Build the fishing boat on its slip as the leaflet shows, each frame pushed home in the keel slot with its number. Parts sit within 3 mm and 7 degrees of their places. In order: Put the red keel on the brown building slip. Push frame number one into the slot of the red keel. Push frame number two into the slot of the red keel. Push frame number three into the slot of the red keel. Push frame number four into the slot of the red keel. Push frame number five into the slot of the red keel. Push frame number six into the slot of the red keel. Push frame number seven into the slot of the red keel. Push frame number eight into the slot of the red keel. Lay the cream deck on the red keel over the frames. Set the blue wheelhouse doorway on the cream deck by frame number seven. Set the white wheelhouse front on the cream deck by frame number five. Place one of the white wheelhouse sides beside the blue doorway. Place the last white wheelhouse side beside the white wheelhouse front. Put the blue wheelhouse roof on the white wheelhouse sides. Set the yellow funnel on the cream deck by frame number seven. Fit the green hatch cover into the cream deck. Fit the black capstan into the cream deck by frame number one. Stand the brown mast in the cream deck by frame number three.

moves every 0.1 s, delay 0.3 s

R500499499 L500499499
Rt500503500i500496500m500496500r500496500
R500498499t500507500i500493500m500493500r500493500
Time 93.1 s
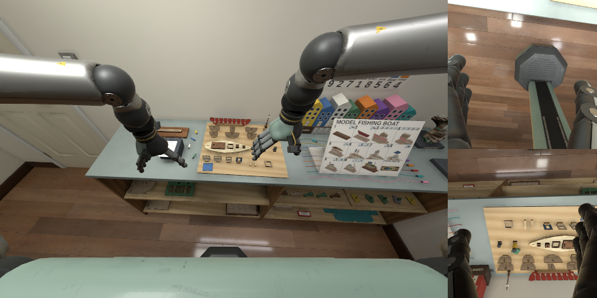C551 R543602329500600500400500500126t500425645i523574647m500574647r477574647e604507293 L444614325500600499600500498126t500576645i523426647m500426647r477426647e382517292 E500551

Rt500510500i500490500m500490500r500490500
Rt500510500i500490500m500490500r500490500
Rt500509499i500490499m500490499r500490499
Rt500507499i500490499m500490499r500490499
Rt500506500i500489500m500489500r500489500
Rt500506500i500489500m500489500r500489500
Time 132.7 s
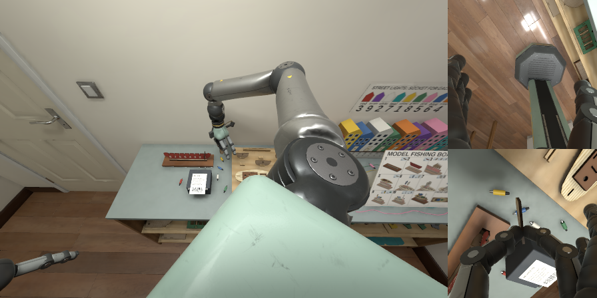C548 R494653385511599488567484427000t500492644i523579645m500506646r477577645e548550364 L391615248500600500564500577126t500576645i523426647m500426647r477426647e378517179 E449549

R471498500501481500500
R473500500500481500500
R475501500500482501500
R476502500500482501500
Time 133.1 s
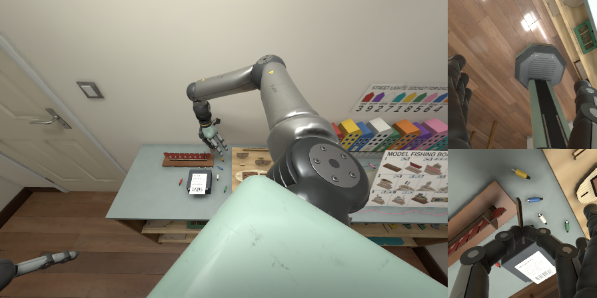C548 R482651386514599491582484446000t500492644i523579645m500506646r477577645e533547365 L391615248500600500564500577126t500576645i523426647m500426647r477426647e378518179 E449549

R479503499500482500500
R481503499501483500500
R484504499501485500500
R488504499500487500500
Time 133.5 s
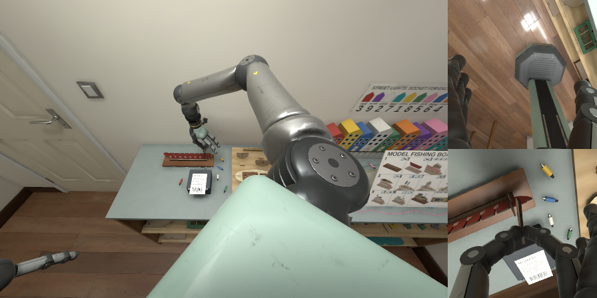C548 R470652386516599495595484475000t500492644i523579645m500506646r477577645e521546364 L391615247500600500564500577126t500576645i523426647m500426647r477426647e378517179 E449549

R492503498500491500500
R496502499500495501500
R499501499
hold
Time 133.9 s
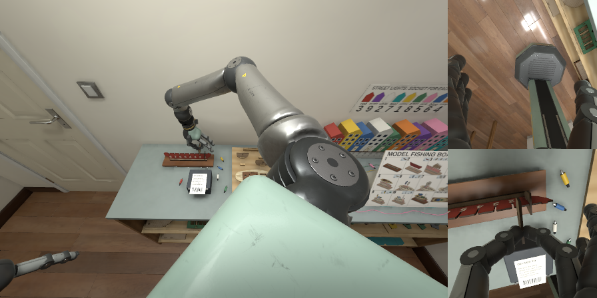C548 R463655386517599499599483496000t500492644i523579645m500506646r477577645e513547363 L391615247500600500564500577126t500576645i523426647m500426647r477426647e378517179 E449549

hold
hold
R501504499
R501509499501500500500
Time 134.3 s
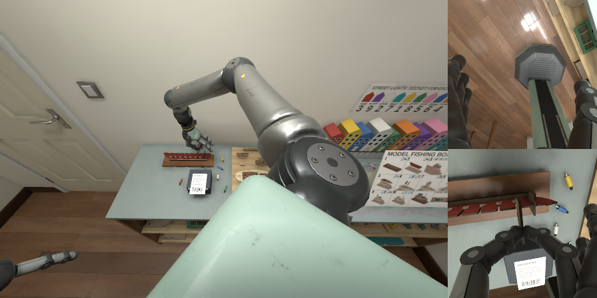C548 R462655386516599499599484499000t500492644i523579645m500506646r477577645e511547363 L391615247500600500564500577126t500576645i523426647m500426647r477426647e378518179 E449549

R501513499
R500514499
R501519499
R501521499
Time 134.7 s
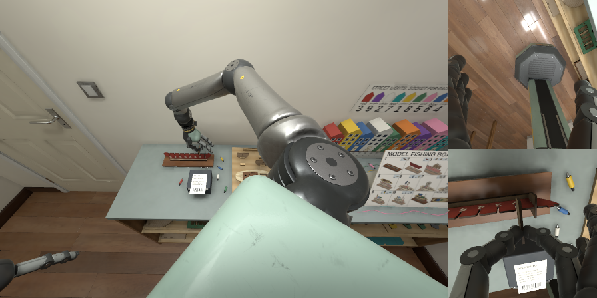C548 R462658386516599500599484498000t500492644i523579645m500506646r477577645e511549363 L391615247500600500564500577126t500576645i523426647m500426647r477426647e378517179 E449549

R501519499
R500514499t500515492m500475485
R501507499t500505498m500491496
Rt500499500m500500501
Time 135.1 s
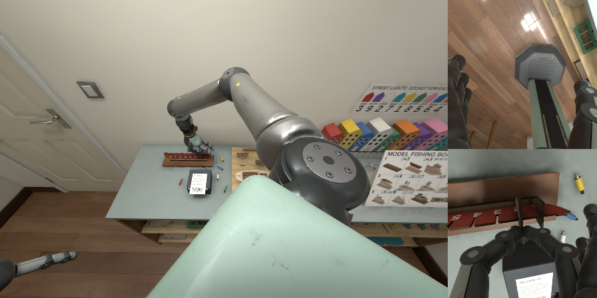C548 R462667386516599500599484498000t500492644i523579645m500506646r477577645e509553362 L391615247500600500564500577126t500576645i523426647m500426647r477426647e378517179 E449549

R501499499m500501500
Rt500499500
Rm500500499
Rt500497500m500502499
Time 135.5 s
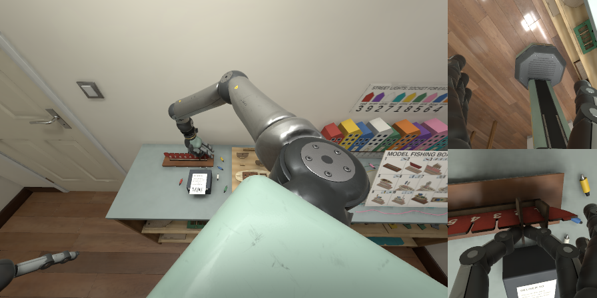C548 R462670386516599500599484498000t500491644i523579645m500508647r477577645e508556362 L391615247500600500564500577126t500576645i523426647m500426647r477426647e378518179 E449549

Rt500494500i500508496m500505499r500508496
Rt500493500i500514492m500506500r500514492
Rt500496500i500515491m500504500r500514492
Ri500513491r500513491
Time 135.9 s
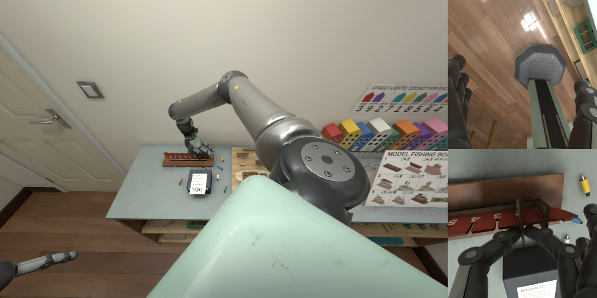C548 R462670386516599500599484498002t500490645i523579645m500509646r477577645e508556362 L391615247501600500564500577126t500576645i523426647m500426647r477426647e378517179 E449549

R501495499i500511491r500512491
R501490499i500508493r500510492
R500485499i500506495
R501481499t500498500i500503498m500502500
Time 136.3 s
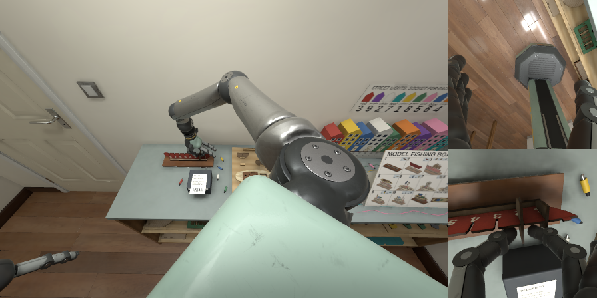C548 R462670386516599500599484498012t500484645i523595635m500514646r477594636e508556362 L391615247500600500564500577126t500576645i523426647m500426647r477426647e378517179 E449549

R508481498500502500500t500496500i500502499m500504500r500502499
R517484498500504500500
R528490498499506500500
R536493498499508500500
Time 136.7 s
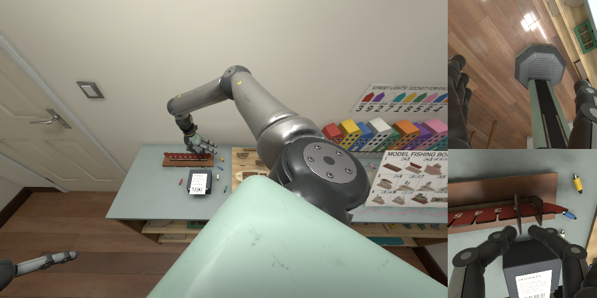C548 R463663386516599500599484498013t500484645i523603629m500515646r477602630e510553362 L391615247501600500564500577126t500576645i523426647m500426647r477426647e378517179 E449549

R542496498500510500500
R546498497500512500500
R550500497500513500500
R553501497500514500500
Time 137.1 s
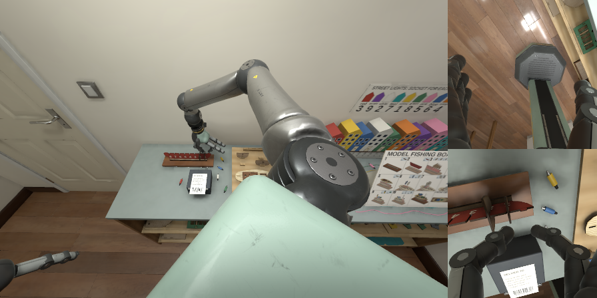C548 R476659385515599498598484488019t500480645i523603629m500518646r477603629e522549365 L391615247501600500564500577126t500576645i523426647m500426647r477426647e378518179 E449549

R554502496500515500500
R554503496500516500500
R554504497499516500500
R554504497499516499500
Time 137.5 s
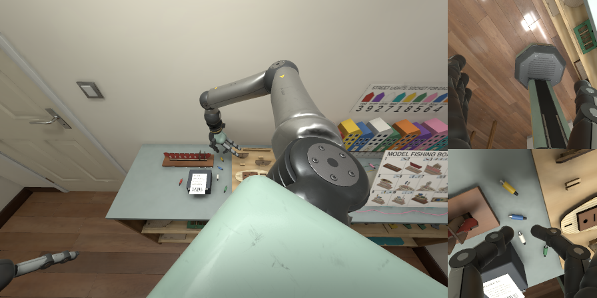C548 R497659385514599495593485468020t500480645i523603629m500518646r477603629e543550365 L391615247501600500564500577126t500576645i523426647m500426647r477426647e378518179 E449549

R555504496500517499500
R554504496500517500500
R554504496500517500500
R554503497500517499500
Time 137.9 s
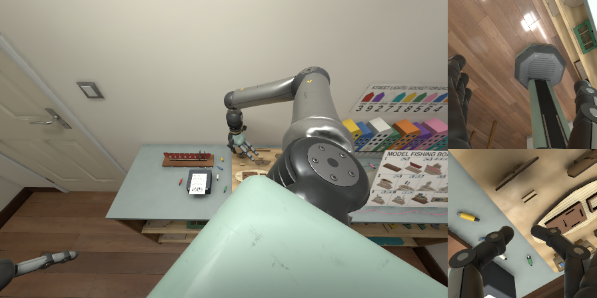C548 R521661384513599491583484446020t500480645i523603629m500518646r477603629e564552359 L391615248500600500564500577126t500576645i523426647m500426647r477426647e378518179 E449549

R554503497500517499500
R554502497500517500500
R554502497500517500500
R555502496500517500500e523497480
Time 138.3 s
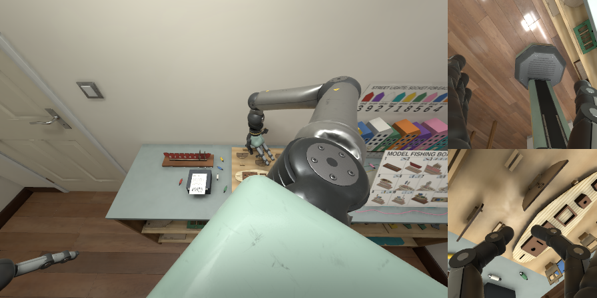C548 R542663383511599488568484429020t500480645i523603629m500518646r477603629e582555349 L390615248500600500564500577126t500576645i523426647m500426647r477426647e377518179 E449549

R554502497500516499500
R555501497500516499500
R554500497500516500500
R555500496500516500500
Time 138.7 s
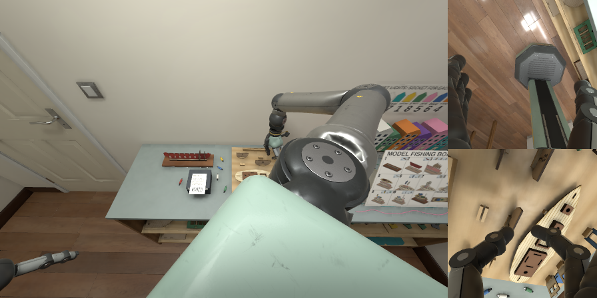C548 R568665382507599485545484412020t500480645i523603629m500518646r477603629e594556339 L390615248500600500564500577126t500576645i523426647m500426647r477426647e377518179 E449549

R553501497501515500500
R553501497501514499500e506501491
R549500497500512499500e502503496
R544499497500511500500e500502500
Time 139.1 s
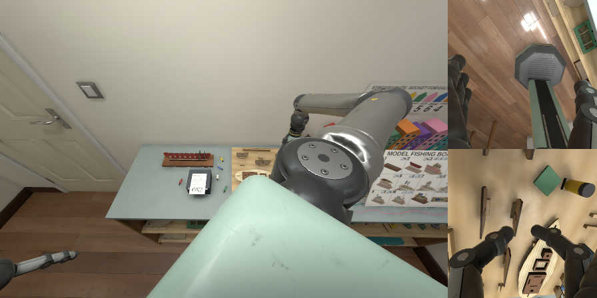C548 R589665381504599484525483405020t500480645i523603629m500518646r477603629e600554332 L390615248500600500564500577126t500576645i523426647m500426647r477426647e377518179 E449549

R538499497500510500500e498502502
R532499497500508499500
R522499498501505499500
R513499499501503500500
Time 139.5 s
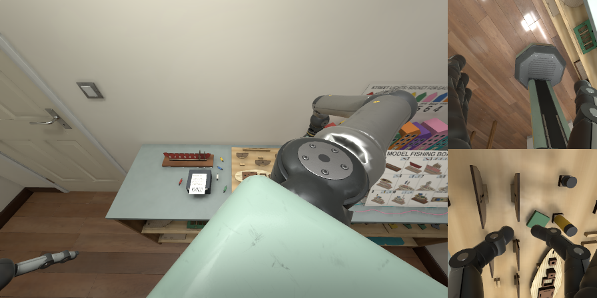C548 R613666380500599483504483402020t500480645i523603629m500518646r477603629e602555330 L390615248500600500564500577126t500576645i523426647m500426647r477426647e377518179 E449549

R507499498
R502499499
hold
hold
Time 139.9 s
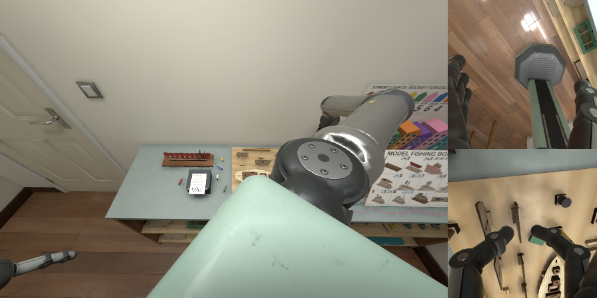C548 R621665380500599484497484401020t500480645i523603629m500518646r477603629e601555331 L390615248500600500564500577126t500576645i523426647m500426647r477426647e377517179 E449549

hold
hold
hold
R499499499
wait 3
